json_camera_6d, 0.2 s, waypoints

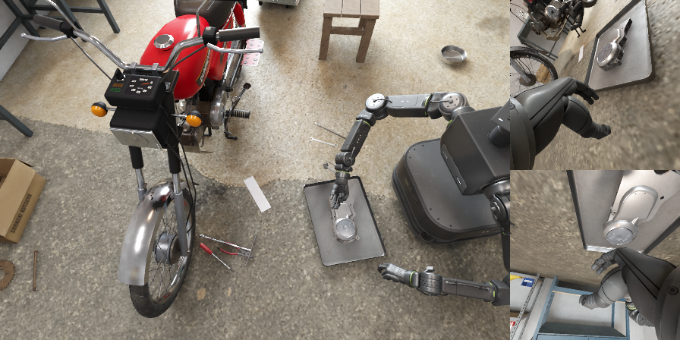R 343 142 1413, -47 69 -56, 32 72 61, 49, tips 13 8 104, 20 71 105, 5 70 105, -8 34 56, -18 33 50. L 556 439 1344, -9 55 83, 75 59 -31, 49, tips 13 -8 104, 20 -70 105, 5 -70 105, -9 -34 56, -18 -33 50. Base. Camera 1551, -7 -47 -88
{"right": {"position": [0.343, 0.142, 1.413], "rotation": [-0.821, -0.110, 0.560, 0.323, 0.720, 0.615], "gripper": 0.049, "thumb": [0.013, 0.008, 0.104], "index": [0.020, 0.071, 0.105], "middle": [0.005, 0.070, 0.105], "ring": [-0.008, 0.034, 0.056], "little": [-0.018, 0.033, 0.050]}, "left": {"position": [0.556, 0.439, 1.344], "rotation": [0.658, -0.597, 0.459, 0.749, 0.587, -0.308], "gripper": 0.049, "thumb": [0.013, -0.008, 0.104], "index": [0.020, -0.070, 0.105], "middle": [0.005, -0.070, 0.105], "ring": [-0.009, -0.034, 0.056], "little": [-0.018, -0.033, 0.050]}, "base": [0.000, 0.000, 0.000]}

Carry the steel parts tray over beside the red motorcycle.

{"right": {"position": [0.325, 0.125, 1.429], "rotation": [-0.684, -0.148, 0.714, 0.381, 0.762, 0.524], "gripper": 0.050, "thumb": [0.013, 0.008, 0.104], "index": [0.020, 0.070, 0.106], "middle": [0.005, 0.071, 0.105], "ring": [-0.009, 0.034, 0.055], "little": [-0.018, 0.033, 0.050]}, "left": {"position": [0.546, 0.432, 1.350], "rotation": [0.707, -0.548, 0.447, 0.700, 0.635, -0.328], "gripper": 0.049, "thumb": [0.013, -0.008, 0.104], "index": [0.020, -0.070, 0.106], "middle": [0.005, -0.070, 0.105], "ring": [-0.009, -0.034, 0.056], "little": [-0.018, -0.033, 0.050]}, "base": [0.000, 0.000, 0.000]}
